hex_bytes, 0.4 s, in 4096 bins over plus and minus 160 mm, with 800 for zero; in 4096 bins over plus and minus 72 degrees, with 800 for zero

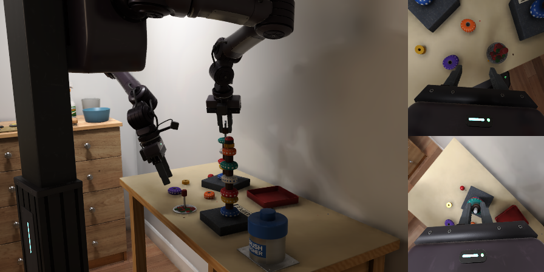R 71 245 1346, 8 93 35, 98 0 -22, 20. L -123 371 1197, 36 93 -1, -1 0 -100, 64. Base. Camera 1214, 0 20 98, 100 2 0

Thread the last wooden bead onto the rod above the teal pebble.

7B37FF8A6801814800A3380080080080080080069F800800800
